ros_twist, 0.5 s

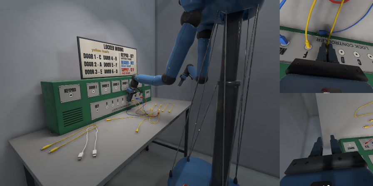R 352 -450 989, 46 7 -88, -15 99 0, 28. L 622 149 896, 39 0 -92, -1 100 0, 10. Base. Camera -133 1027 1157, 57 -80 -17, -81 -58 -2

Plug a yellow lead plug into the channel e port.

right_twist: {linear: {x: 0.000, y: 0.000, z: 0.000}, angular: {x: 0.00, y: 0.00, z: 0.00}}
right_gripper: {position: 0.028}
left_twist: {linear: {x: 0.001, y: -0.001, z: 0.000}, angular: {x: 0.00, y: 0.00, z: 0.00}}
left_gripper: {position: 0.026}
cmd_vel: {linear: {x: 0.000, y: 0.000}, angular: {z: 0.000}}
